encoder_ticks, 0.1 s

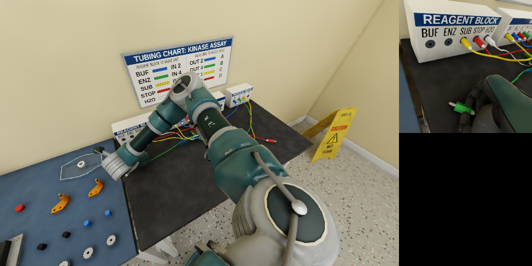R joints 92 31 -126 101 -129 78 -17, 565 -149 -5, 28 15 -95, 32 -95 -6, 0, tips 17 36 105, 19 58 106, 6 44 64, -10 41 57, -22 41 51. Torso joints 720. Base. Head -49 46. Camera 106 -64 592, 45 -52 -72, -76 -65 0
3089,2399,618,3197,579,2936,1858,0,17,36,105,19,58,106,6,44,64,-10,41,57,-22,41,51,720,0,0,2048,1489,2572

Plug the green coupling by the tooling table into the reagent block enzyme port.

3109,2415,620,3223,582,2939,1846,0,20,54,94,22,41,95,6,45,63,-10,42,56,-22,42,51,719,0,0,2048,1490,2572
